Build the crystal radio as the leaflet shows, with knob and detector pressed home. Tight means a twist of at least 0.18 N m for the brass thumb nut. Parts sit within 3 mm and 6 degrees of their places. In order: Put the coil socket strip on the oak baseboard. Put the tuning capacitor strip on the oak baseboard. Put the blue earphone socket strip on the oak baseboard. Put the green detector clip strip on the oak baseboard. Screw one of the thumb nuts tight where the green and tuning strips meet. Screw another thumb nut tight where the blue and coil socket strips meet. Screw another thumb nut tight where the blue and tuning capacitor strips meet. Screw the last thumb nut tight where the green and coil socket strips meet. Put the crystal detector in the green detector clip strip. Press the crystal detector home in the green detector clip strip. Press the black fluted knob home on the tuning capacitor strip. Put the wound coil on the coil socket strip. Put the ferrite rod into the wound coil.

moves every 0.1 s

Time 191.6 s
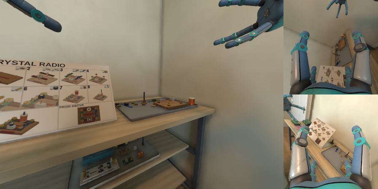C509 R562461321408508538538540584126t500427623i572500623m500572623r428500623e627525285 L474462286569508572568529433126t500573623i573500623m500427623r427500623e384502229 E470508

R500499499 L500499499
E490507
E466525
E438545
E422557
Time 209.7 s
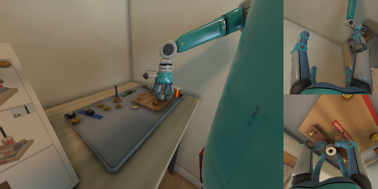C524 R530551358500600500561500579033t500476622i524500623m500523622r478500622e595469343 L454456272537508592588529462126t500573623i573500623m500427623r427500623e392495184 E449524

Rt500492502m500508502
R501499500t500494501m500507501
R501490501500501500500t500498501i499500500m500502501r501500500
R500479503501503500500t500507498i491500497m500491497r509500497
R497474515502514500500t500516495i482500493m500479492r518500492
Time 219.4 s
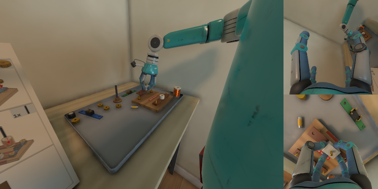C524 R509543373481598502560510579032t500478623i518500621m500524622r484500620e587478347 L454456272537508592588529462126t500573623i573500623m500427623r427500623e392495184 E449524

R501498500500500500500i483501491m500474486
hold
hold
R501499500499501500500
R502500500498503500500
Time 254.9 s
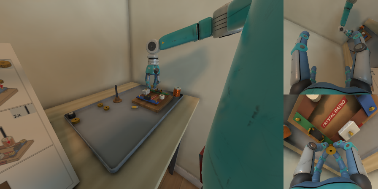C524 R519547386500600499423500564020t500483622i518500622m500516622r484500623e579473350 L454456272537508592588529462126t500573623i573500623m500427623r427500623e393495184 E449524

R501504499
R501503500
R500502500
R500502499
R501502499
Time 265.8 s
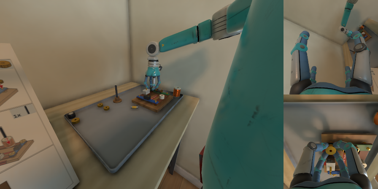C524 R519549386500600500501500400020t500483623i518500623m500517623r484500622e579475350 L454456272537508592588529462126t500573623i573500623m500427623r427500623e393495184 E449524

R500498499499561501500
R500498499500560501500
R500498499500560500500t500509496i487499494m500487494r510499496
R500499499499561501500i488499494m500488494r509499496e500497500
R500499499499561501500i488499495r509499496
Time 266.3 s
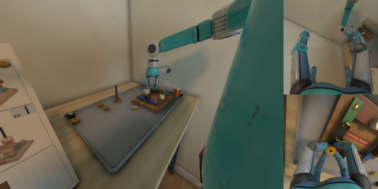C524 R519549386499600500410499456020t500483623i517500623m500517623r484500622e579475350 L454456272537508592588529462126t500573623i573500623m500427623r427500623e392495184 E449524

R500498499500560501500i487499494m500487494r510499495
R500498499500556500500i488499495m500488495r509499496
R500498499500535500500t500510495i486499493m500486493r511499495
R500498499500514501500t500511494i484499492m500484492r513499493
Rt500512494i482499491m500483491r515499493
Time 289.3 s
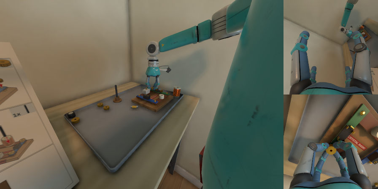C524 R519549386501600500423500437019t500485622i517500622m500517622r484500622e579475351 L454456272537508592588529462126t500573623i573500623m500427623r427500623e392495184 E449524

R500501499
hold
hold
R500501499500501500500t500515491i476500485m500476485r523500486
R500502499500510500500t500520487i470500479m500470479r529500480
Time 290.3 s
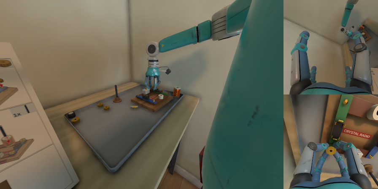C524 R519549386501600500404501473018t500485622i517500622m500517622r485500622e579475351 L454456272537508592588529462126t500573623i573500623m500427623r427500623e392495184 E449524

hold
hold
hold
R500500500t500513493i480500489m500480489r519500489
R500501500t500502499i496500499m500496499r504500499
Rt500499500i501500500m500501500r499500500
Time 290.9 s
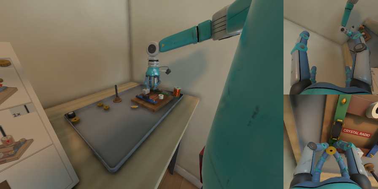C524 R519549386500600500403500475020t500484622i518500622m500518622r484500622e579475351 L454456272537508592588529462126t500573623i573500623m500427623r427500623e392495184 E449524

R500502499t500498500i502500500m500502500r498500500
Rt500498500r498500500
R500499499
R499488499499498500500
R497475498500494500500i501500500
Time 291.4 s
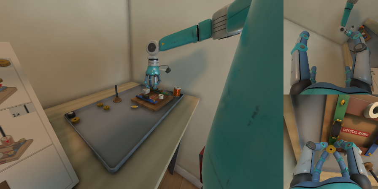C524 R519546386500600499404500473025t500481622i519500622m500519622r481500622e579475350 L454456272537508592588529462126t500573623i573500623m500427623r427500623e392495184 E449524

R491469493500480501500
R486471488500466500500t500499500i501500500m500502500r498500500
R483478486500459500500t500498501i502500501r497500501
R481485485500457500500t500497501m500502501
R482490486500457500500i502500501m500502501
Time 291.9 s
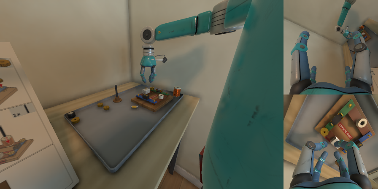C524 R511535380500600500441500420028t500479623i521500623m500521623r479500623e578471351 L454456272537508592588529462126t500573623i573500623m500427623r427500623e392495184 E449524

R481492486500456500500
R482494486500457500500r499500500
R482495486500457500500
R482496485500456500500
R482497486500457500500
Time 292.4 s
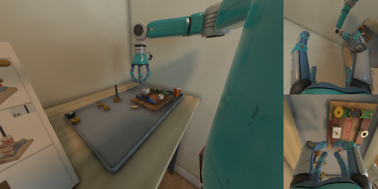C524 R501532372500600499518499402030t500478623i522500623m500522623r478500623e571474353 L454456272537508592588529462126t500573623i573500623m500427623r427500623e392495184 E449524

R482497486500457500500
R482498485500457500500
R482498486501457501500
R482499486501457501500
R482499486500457500500
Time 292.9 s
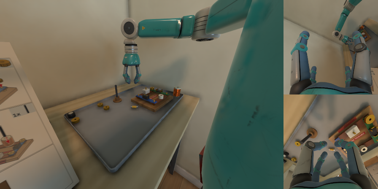C524 R491532365500600500583500444030t500478623i522500623m500522623r478500623e563477354 L454456272537508592588529462126t500573623i573500623m500427623r427500623e392495184 E449524

R482499486500457500500
R482499486500457500500
R482498486500457500500e483500501
R482499486500457500500
R482499486500457501500
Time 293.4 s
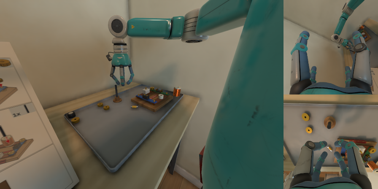C524 R480532358500600499598500522030t500478623i522500623m500522623r478500623e554478355 L454456272537508592588529462126t500573623i573500623m500427623r427500623e392495184 E449524

R482500486500457501500
R482501486501456500500
R482502485501456500500
R482503485500457500500
R482506486500457500500
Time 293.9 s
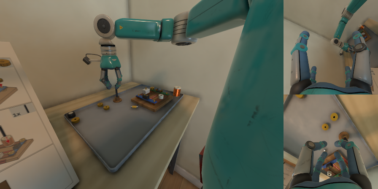C524 R470534350500600499551501586030t500478623i522500623m500522623r478500623e544480354 L454456272537508592588529462126t500573623i573500623m500427623r427500623e392495184 E449524

R482509486500457501500
R482515486500458501500
R484520487500461500500
R490523492501474500500
R495522496500487501500
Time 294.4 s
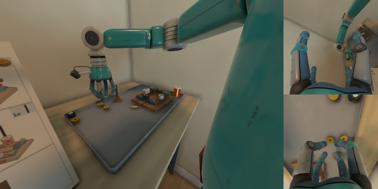C524 R462544344500600499490501600030t500478623i522500623m500522623r478500623e535485352 L454456272537508592588529462126t500573623i573500623m500427623r427500623e393495184 E449524

R499513498
R500503499500499500500
R501499499
hold
R501500500t500497500i503500500m500503500r497500500
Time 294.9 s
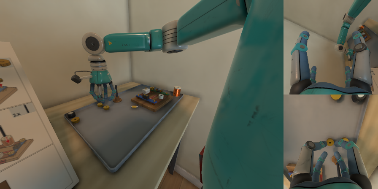C524 R462547344500600499488501599030t500478623i522500623m500522623r478500623e534487351 L454456272537508592588529462126t500573623i573500623m500427623r427500623e392495184 E449524

R502506499
R502513499501500500500t500497500i503500500
R502517499
R502517499
R502514499
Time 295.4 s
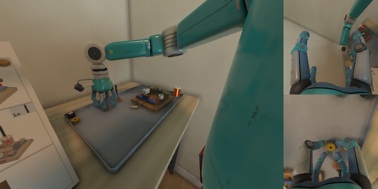C524 R463555344500600500488500599036t500475623i525500623m500525623r475500623e534490351 L454456272537508592588529462126t500573623i573500623m500427623r427500623e392495184 E449524

R501510499
R500505499
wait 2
R501498500
Rt500504500i496500500m500496500r504500500
Rt500511500i490500500m500495500r510500500
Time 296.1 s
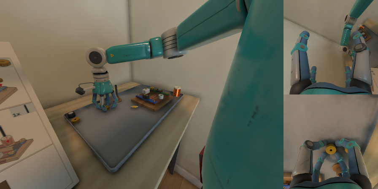C524 R463557344500600500488500599033t500477623i524500623m500524623r476500623e534492350 L454456272537508592588529462126t500573623i573500623m500427623r427500623e392495184 E449524

Rt500510500i490500500m500495500r505500500
Rt500505500i495500500m500495500r505500500
Rm500495500r504500500
Rt500503499i495500498m500496498r504500498
Rt500508496i488500494m500490495r511500495
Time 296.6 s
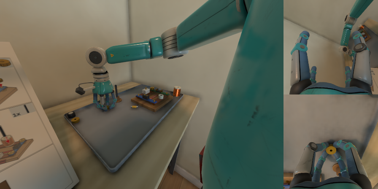C524 R463557344500600500488500599023t500483623i518500624m500519624r482500624e534492350 L454456272537508592588529462126t500573623i573500623m500427623r427500623e392495184 E449524

Rt500512494i482500491m500485492r516500491
R501497499t500510495i486500493m500488494r513500494
R502487499500499501500t500509496
R505475500500498501500t500508496
R516469501500493500500
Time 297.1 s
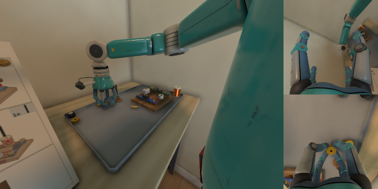C524 R464550344499600500485500599020t500485623i517500623m500519623r483500623e536489351 L454456272537508592588529462126t500573623i573500623m500427623r427500623e392495184 E449524

R529470501500487500500
R540477502500482500500
R547485502500479500500
R550491502500477499500
R552495502500476499500
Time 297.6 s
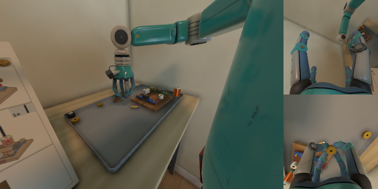C524 R488542345500600500450500587020t500485623i517500623m500519623r483500623e557480355 L454456272538508592588529462126t500573623i573500623m500427623r427500623e392495184 E449524

R554498503500476500500
R554499503500476500500
R551500502501476500500
R545502502501479500500
R534505502500484500500
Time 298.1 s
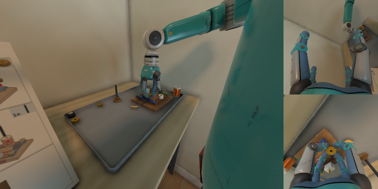C524 R514543347499600501419499559020t500485623i517500623m500519623r483500623e582468349 L454456272537508592588529462126t500573623i573500623m500427623r427500623e392495184 E449524

R522507501500490499500
R511505500500495499500
hold
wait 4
R500499500
Ri487499494r512499494
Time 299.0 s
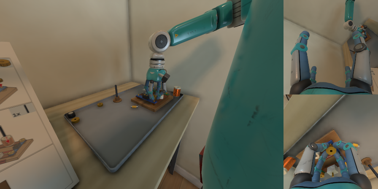C524 R518545347500600500415499553020t500485623i517500623m500519623r483500623e586466347 L454456272537508592588529462126t500573623i573500623m500427623r427500623e392495184 E449524

R500499500i487499494r512499494
Ri487499494r512499494
Ri487499494r512499494
R500498500500499500500i487499494r512499494
R500498500500494500500i487499494r512499494
R500499500500489500500i487499494r512499494
R501499499500485500500i487498494m501489495r512498494
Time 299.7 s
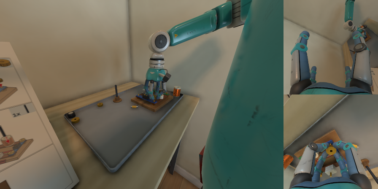C524 R518545347500600500411500546020t500485623i517500623m500519623r483500623e586466347 L454456272537508592588529462126t500573623i573500623m500427623r427500623e392495184 E449524

R501499499500483500500i487498494m501489495r512498494
R501499500500483500500i487498494m501489495r512498494
R501499500500484500500i487498494m501489495r512498494
R501499500500487500500i487498494m501488495r512498494
R501500500500491500500i487498494m501488495r512498494
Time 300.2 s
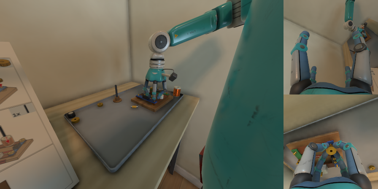C524 R518545347500600500402500518020t500485623i517500623m500519623r483500623e586466347 L454456272537508592588529462126t500573623i573500623m500427623r427500623e392495184 E449524

R501502500i487498494m501489495r512498494
R500503499i487498494m501488495r512498495
R500503499i487498494m501488495r512498495
R500503500i487498494m501488495r512498495
R501503500i487498494m501488495r512498494
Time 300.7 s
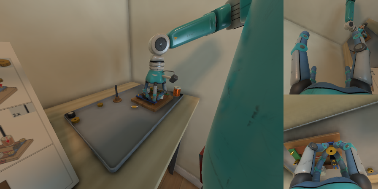C524 R518547347500600500401500515020t500485623i517500623m500519623r483500623e586467347 L454456272537508592588529462126t500573623i573500623m500427623r427500623e392495184 E449524

R501503500t500509496i486498494m501488495r513498494
R500503500t500510495i484498492m501486493r515498492
R500497500i485498493m501487494r514498494
Ri485498493m501487494r514498493
Ri485498493m501487494r514498493
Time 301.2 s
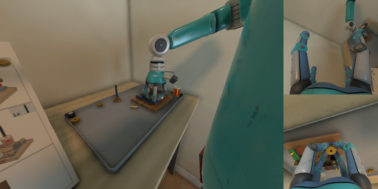C524 R518547347500600499401500515020t500485623i517500623m500518623r483500623e586467347 L454456272537508592588529462126t500573623i573500623m500427623r427500623e392495184 E449524

Ri485498493m501487494r514498493
Ri485498493m501487494r514498493
Ri485498493m501487494r514498493
R500498500500511500500t500512494i482498491m501485492r516498491
R500498500500534500500i482498490m501484492r517498491
R500498500500552500500i482498490m501484492r517498491
R500498500500559500500i482498490m501484492r517498491
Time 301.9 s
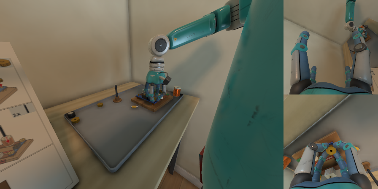C524 R518547347500600500417500556020t500485623i517500623m500518623r483500622e586468347 L454456272537508592588529462126t500573623i573500623m500427623r427500623e392495184 E449524

R501498500500560500500i482497490m501484492r517497491
R501498500500560500500i482497490m501484492r517497491
R501498500500560500500i482497490m501484492r517497491
R500498500500561500500i482497490m501484492r517497491
R500498500500560500500i482497491m501484492r517497492
